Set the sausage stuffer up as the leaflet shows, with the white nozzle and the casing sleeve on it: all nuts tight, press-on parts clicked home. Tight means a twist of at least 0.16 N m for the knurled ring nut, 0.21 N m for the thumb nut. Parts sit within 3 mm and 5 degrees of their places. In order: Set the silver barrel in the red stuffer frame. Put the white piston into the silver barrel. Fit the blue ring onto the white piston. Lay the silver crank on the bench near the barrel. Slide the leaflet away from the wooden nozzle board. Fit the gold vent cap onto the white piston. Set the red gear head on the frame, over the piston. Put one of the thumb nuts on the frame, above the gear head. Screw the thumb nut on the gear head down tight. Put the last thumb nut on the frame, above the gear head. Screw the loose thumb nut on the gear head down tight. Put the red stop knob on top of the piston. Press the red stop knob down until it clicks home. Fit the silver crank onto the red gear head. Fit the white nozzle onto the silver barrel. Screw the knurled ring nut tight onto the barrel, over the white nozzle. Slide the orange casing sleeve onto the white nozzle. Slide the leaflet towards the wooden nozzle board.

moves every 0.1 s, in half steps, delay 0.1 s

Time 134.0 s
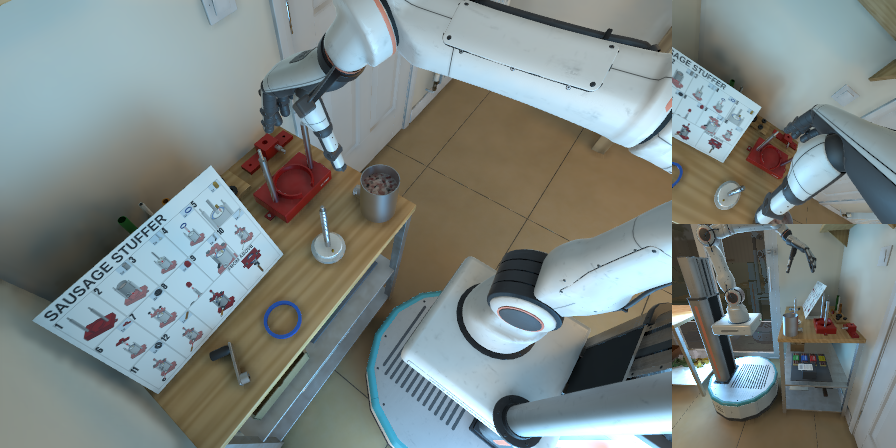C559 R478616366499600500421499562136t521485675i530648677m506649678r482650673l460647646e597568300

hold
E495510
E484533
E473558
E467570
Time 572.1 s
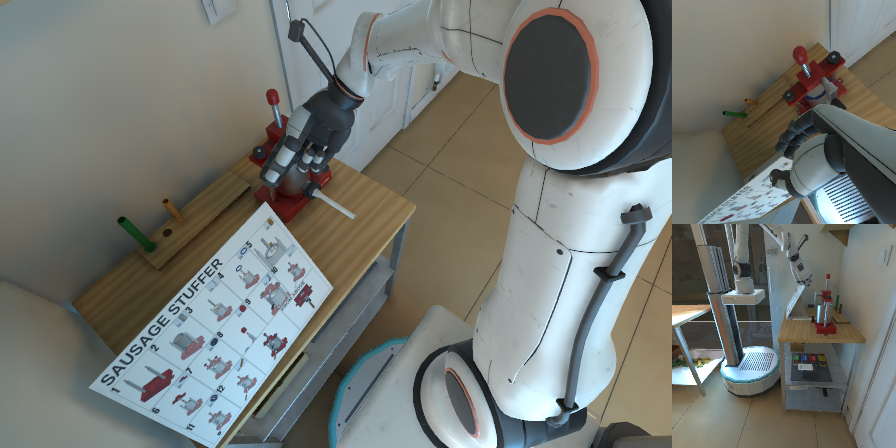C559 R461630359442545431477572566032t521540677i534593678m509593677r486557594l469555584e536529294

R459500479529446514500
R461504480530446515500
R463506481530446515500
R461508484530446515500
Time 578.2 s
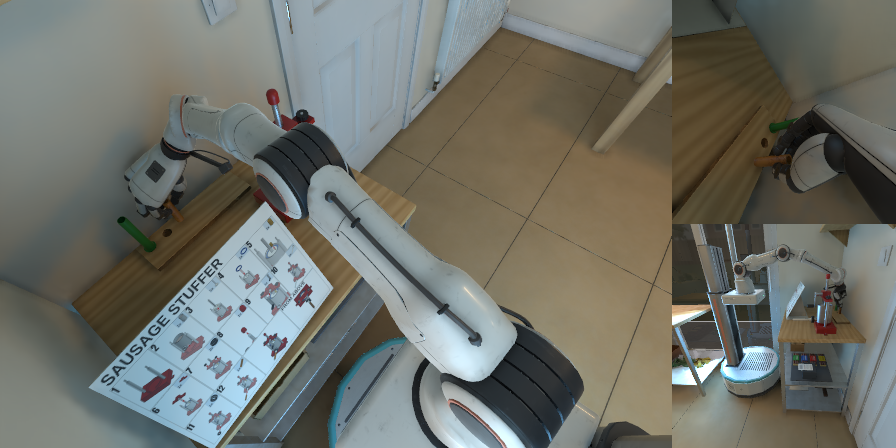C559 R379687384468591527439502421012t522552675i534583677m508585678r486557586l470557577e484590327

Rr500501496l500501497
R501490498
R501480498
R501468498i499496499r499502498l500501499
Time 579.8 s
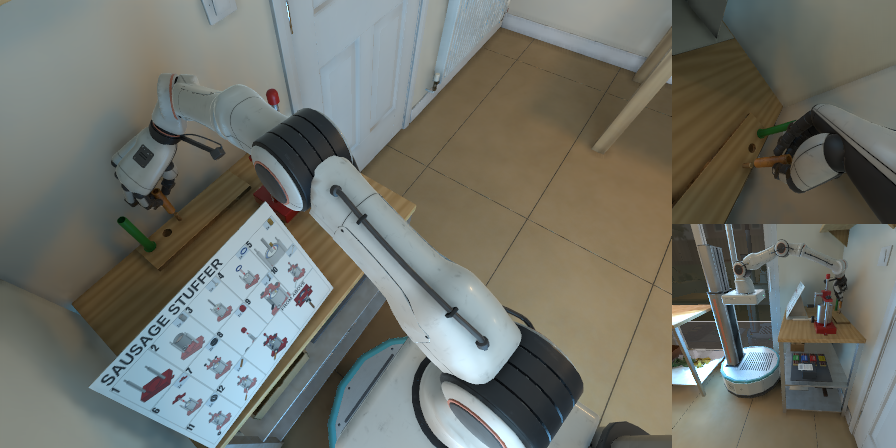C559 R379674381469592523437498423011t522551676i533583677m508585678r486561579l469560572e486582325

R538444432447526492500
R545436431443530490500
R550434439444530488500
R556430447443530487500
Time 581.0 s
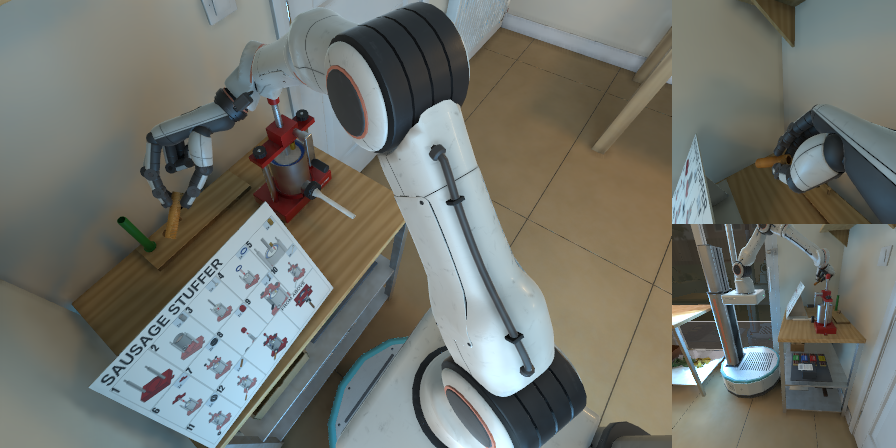C559 R415636351478575437403474503011t522551676i533583677m508585677r486561579l469560572e512549318

R605466506455536474500
R612474507456536472500
R617482506457536470500
R617492506462536471500
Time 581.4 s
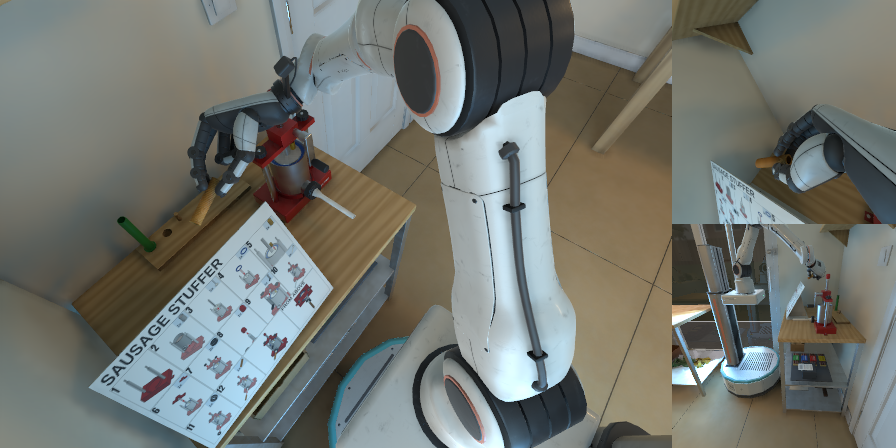C559 R437626352469555422407498535011t522551676i533583677m508585677r486561579l469560572e526540313

R617500501464536470500
R619506498466536471500
R617514494466536471500
R619522491466538471500
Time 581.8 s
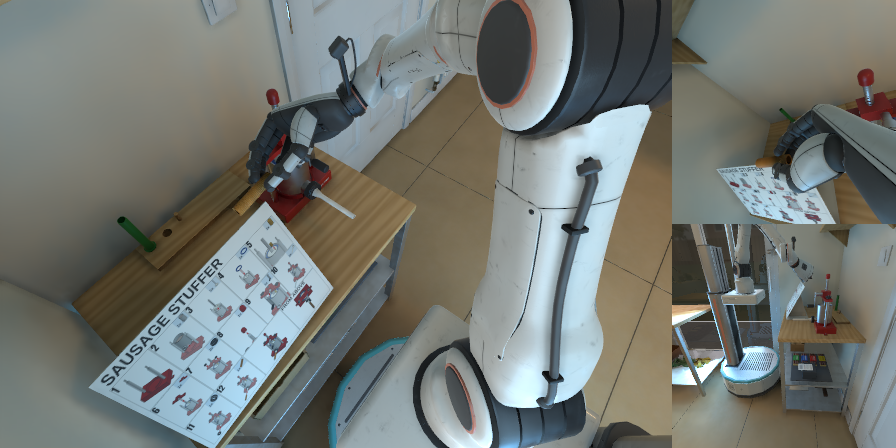C559 R464625353453537420426533559011t522551676i533583677m508585677r486561579l469560572e537533304

R612528487465540473500
R607536484463544476500
R598544483463544481500t498511496m500493497
R588550484464544486500
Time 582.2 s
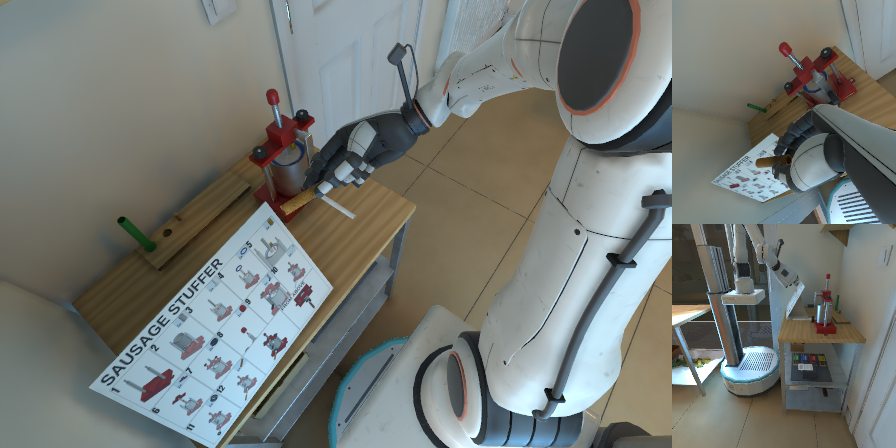C559 R487630351434527430456562565011t522551676i533583677m508585677r486561579l469560572e546529295

R577554487464546490500
R568560491462548494500
R559566495464548498500
R552574502464552502500
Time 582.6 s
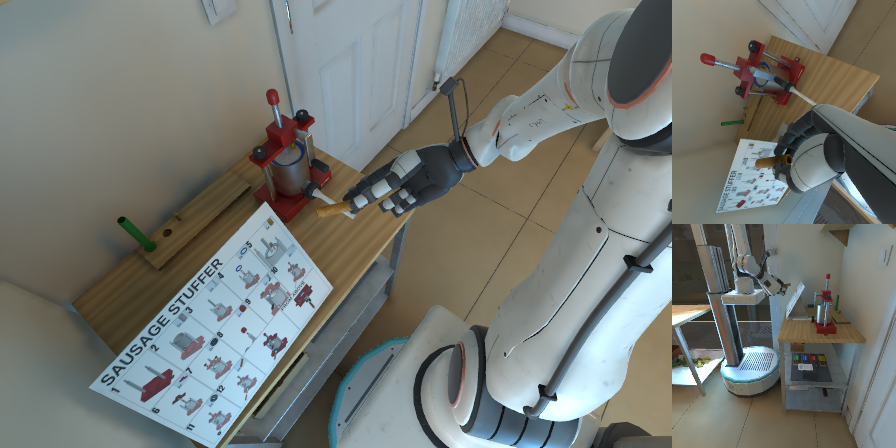C559 R502639350416516448480579558011t521551675i533583677m508585677r486561579l469560572e552529294

R544580507466552506500
R540590512468552507500
R538598515469552505500
R533602515470550503500
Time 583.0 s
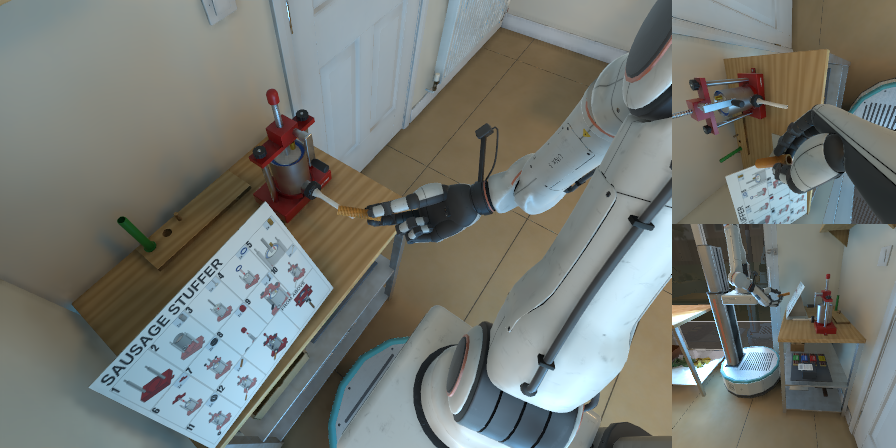C559 R513658354401501487496593537011t521551675i533583677m508585677r486561579l469560572e562535305

R530608508470546503500
R527610502472542500500
R523602497476538498500
R516584493480530498500
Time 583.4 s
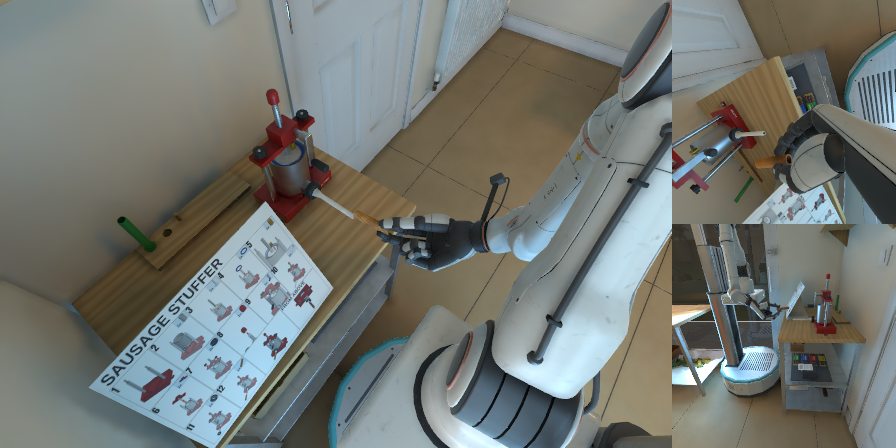C559 R520680358402497520500599517011t521551675i533583677m508585677r486561579l469560572e574549319

R510560494486520496500
R505530496491510495500
hold
R498500499
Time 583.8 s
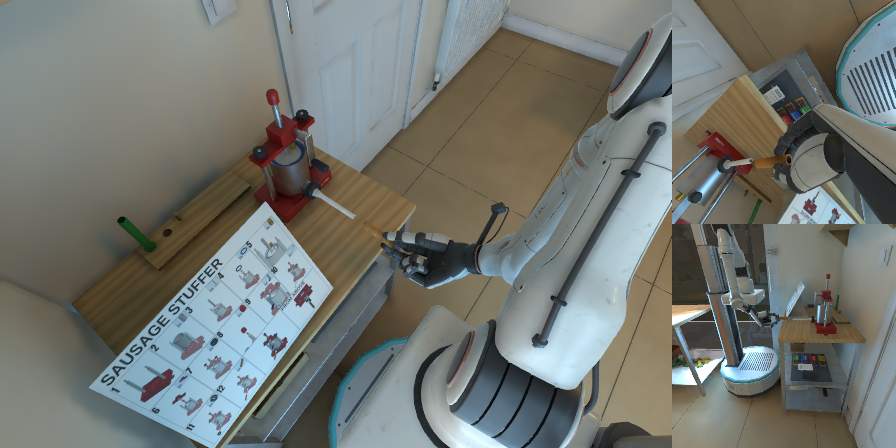C559 R523694358407500536502600507011t521551675i533583677m508585677r486561579l469560572e580558326

hold
hold
hold
R497500498t499510497m500492497
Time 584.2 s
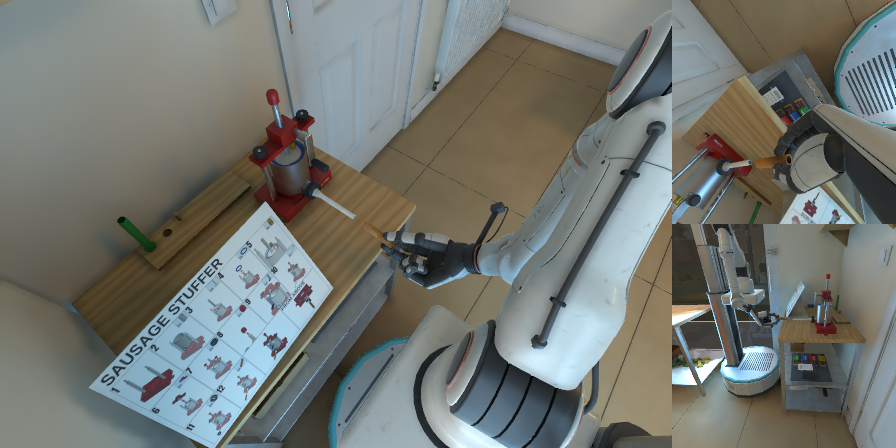C559 R523694358407501536503600506011t521551675i533583677m508585677r486561579l469560572e579557326

hold
hold
hold
R495500504
R492500509
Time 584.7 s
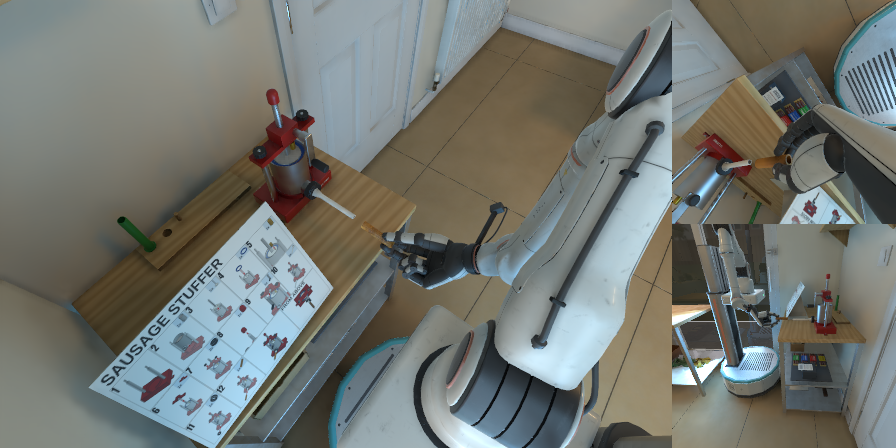C559 R523694358407501536504600506012t521551675i533583677m509585677r486561579l469560572e579557326

R489500515500498500500
R487500518
R485500517
R485500517
